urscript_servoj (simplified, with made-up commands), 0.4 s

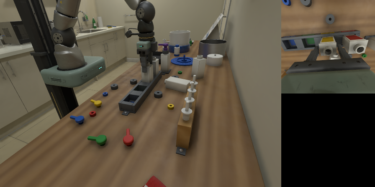R joints -18 26 -20 114 13 42 -9, 498 10 102, -1 0 -100, 2 100 0, 64. Torso joints 492. Base. Camera 727 -604 330, -36 80 -49, 93 37 -7
servoj([-0.3119, 0.4545, -0.3497, 1.9899, 0.2233, 0.7403, -0.1494])
rq_move(106)
set_torso([0.492])
set_base([0.000, 0.000, 0.0000])

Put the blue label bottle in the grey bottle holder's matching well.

servoj([-0.3877, 0.4189, -0.4102, 1.8733, 0.2091, 0.8974, 0.1185])
